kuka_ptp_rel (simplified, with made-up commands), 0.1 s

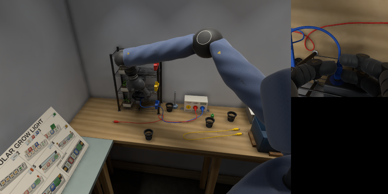R joints 119 -5 -132 63 -75 42 91, 913 43 122, -2 -18 -98, 51 85 -17, 4, tips 0 -16 159, 15 9 159, -15 13 160. Torso joints 577. Base. Camera -54 334 820, 79 -27 -55, -35 -94 -5

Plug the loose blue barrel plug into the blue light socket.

PTP_REL {A1 -0.04, A2 -0.04, A3 -0.09, A4 -0.19, A5 -0.03, A6 0.08, A7 -0.16}
GRIP(0.0)
SET_thumb({thumb_x 0.0, thumb_y 2.0, thumb_z -3.0})
SET_index({index_x 0.0, index_y -2.0, index_z -2.1})
SET_middle({middle_x 0.0, middle_y -2.1, middle_z -2.0})
